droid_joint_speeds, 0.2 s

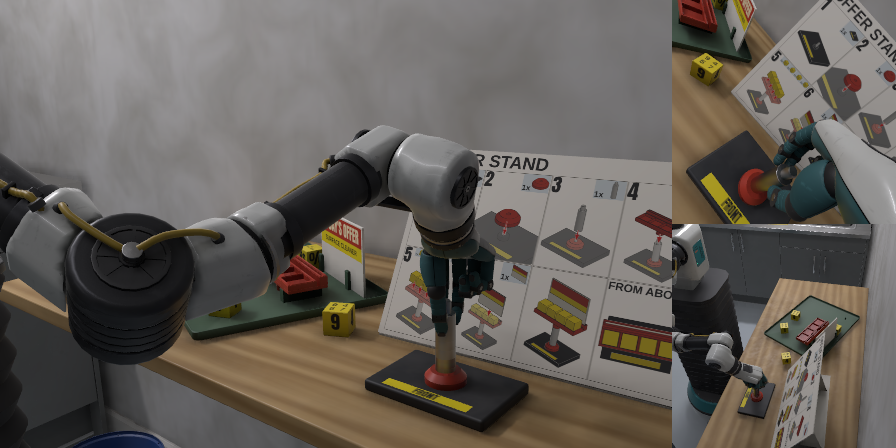R joints 20 53 86 66 -72 -23, 496 -503 100, 1 0 -100, 94 33 1, 23, tips 15 27 124, 24 65 125, 7 66 126, -10 40 66, -21 39 59. Torso joints 389. Base. Camera -182 -928 424, 73 64 -25, 65 -76 -4

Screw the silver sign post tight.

[-0.05, -0.01, 0.07, -0.16, 0.04, 0.28, 0.94, 0.000, 0.008, 0.000, 0.005, 0.002, 0.001, 0.000, -0.016, 0.000, 0.000, 0.000, 0.000, 0.000, 0.000, 0.000, 0.000, 0.000, 0.000, 0.00]
